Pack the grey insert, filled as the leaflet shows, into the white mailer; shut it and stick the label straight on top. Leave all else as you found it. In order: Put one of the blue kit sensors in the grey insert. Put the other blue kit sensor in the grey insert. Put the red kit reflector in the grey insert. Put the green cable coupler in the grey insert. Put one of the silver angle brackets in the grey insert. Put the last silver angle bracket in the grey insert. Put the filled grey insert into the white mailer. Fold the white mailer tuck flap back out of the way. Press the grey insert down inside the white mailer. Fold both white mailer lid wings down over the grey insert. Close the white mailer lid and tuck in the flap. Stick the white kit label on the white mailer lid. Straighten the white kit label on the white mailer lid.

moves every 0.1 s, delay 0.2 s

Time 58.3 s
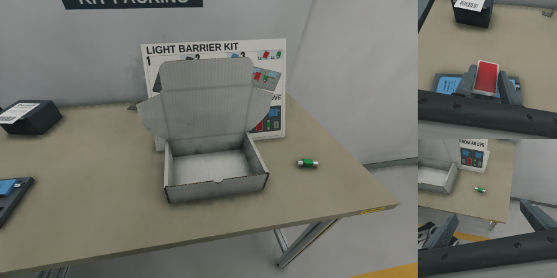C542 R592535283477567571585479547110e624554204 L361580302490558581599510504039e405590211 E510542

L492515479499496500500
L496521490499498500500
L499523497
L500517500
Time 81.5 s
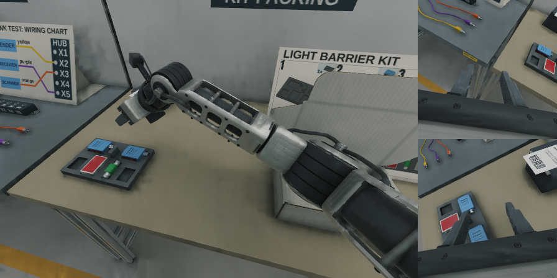C542 R445571349432561541552500586063e542557289 L368572284487553584599500515047e415592204 E510542

R499500500 L500500499 B500500483
B500500491
L499500499
hold
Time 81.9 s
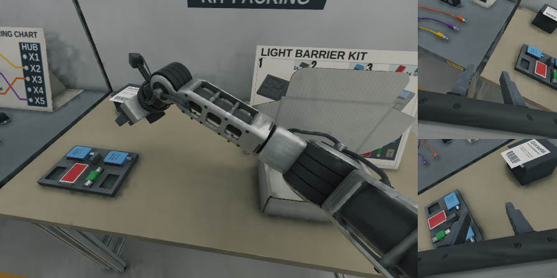C542 R445571348432561541552500586063e541557289 L368572284487553584599501515047e415592203 E510542

hold
hold
R512483495500501500500 L481490503500504500503
R524466490500502500500 L461480506500509500506
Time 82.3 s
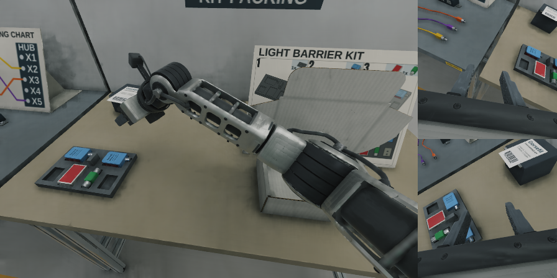C542 R445571349433561541552500585063e541557289 L368572284487553584599500515047e415592203 E510542

R530459489500503500500 L453475507500511500500
R531461489500503500500 L454475506500510500503
R533464488500503501500 L454475506500510500500
R534469487500503501500 L457477506500510500500
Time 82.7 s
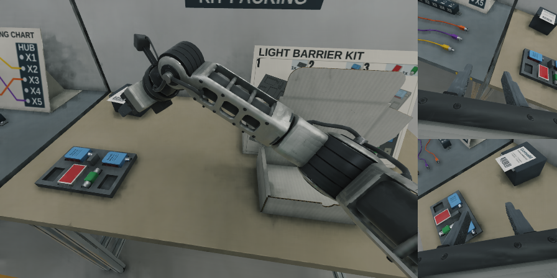C542 R454558345434561544555499584063e552552292 L352564286498553585600500502056e395580209 E510542

R537475486500503500500 L474486504500506500500
R540481485500503500500 L491495502
R544488484500504500500
R546493483500504500500
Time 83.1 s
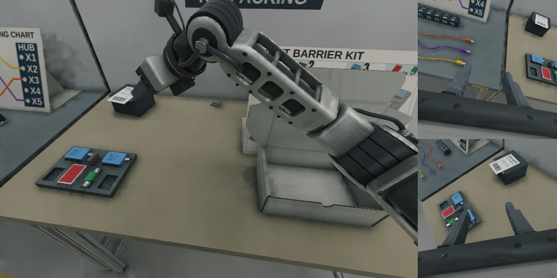C542 R470546339435560547558500581063e565550292 L338557288509553584600499490056e385570214 E510542

R547497482500504501500e537511487
R548500481500504501500
R549501481500505500500
R549501481500505500500
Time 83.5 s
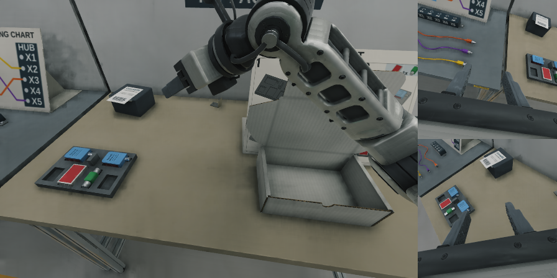C542 R489543331438559551563500578063e581554286 L338556288508553584600500491056e385570214 E510542

R548501481500504500500
R548501482500504500500
R547505482500504500500
R545510483500504500500
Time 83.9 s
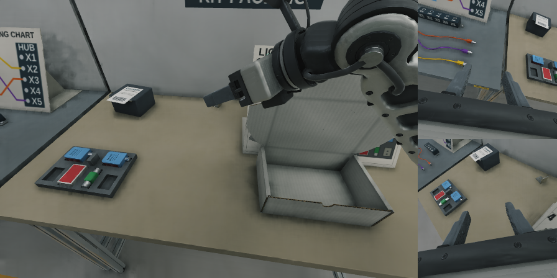C542 R510543323441558556568500573063e597557276 L338556288508553584600500491056e385570214 E510542

R543516484500504500500
R541521484500504500500
R538528485500503500500
R535533486500503500500
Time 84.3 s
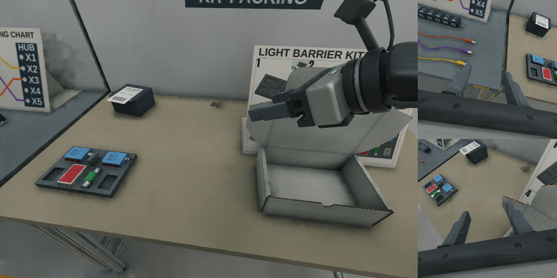C542 R529548316444558559573500569063e613561257 L338556288508553584600500491056e385570214 E510542

R534535487500503501500
R531534488500503500500
R519521492
R506507497
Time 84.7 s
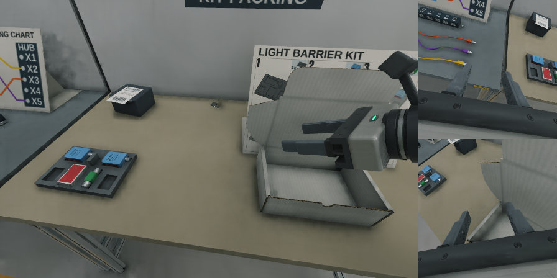C542 R544562310446557562576500565063e623561230 L338556288508553584600500491056e385570215 E510542

hold
hold
hold
B500500496
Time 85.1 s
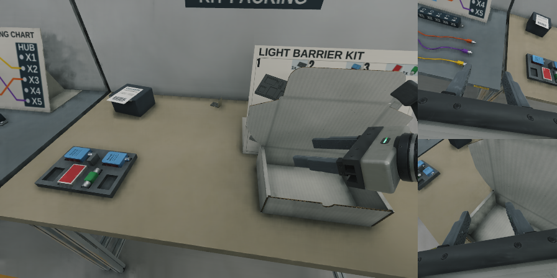C542 R547565309447557563576500565063e624559227 L338556288508553584600500491056e385570214 E510542

B500500488
B500500479
R501501500 B500500471
B500500463
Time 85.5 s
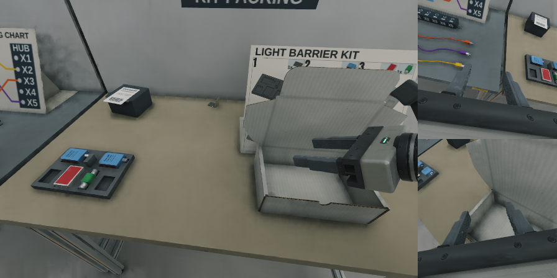C542 R547565309447557563576500565063e624559227 L338556288508553584600500491056e385570214 E510542

L500500501 B500500455
L501500501 B500500448
B500500442
B500500436
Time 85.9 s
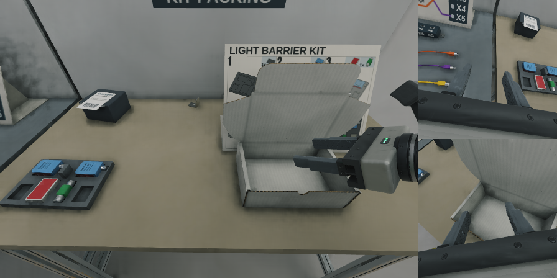C542 R547565309447558563576500565063e624559227 L338556289508553584600500491056e385570215 E510542

B500500431
R501500500 L500500501 B500500426
B500500423
R500500500500501500500 B500500420
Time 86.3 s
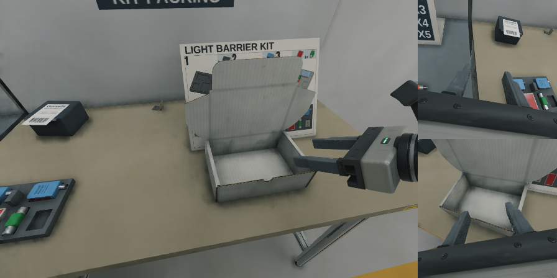C542 R547565309447557563576500565063e624559227 L338556289508553584600500491056e385570215 E510542

B500500418
R500500499 B500500417
B500500417
B500500418
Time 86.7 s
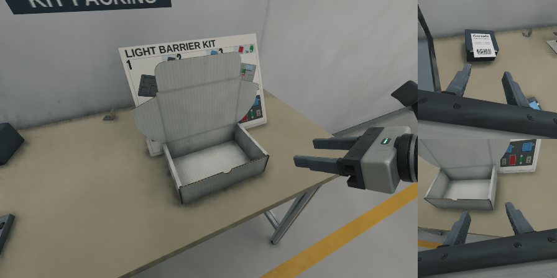C542 R547565308448557563577500564063e624559227 L338557289508553584600500491056e385570215 E510542

B500500419
B500500422
B500500426
B500500430
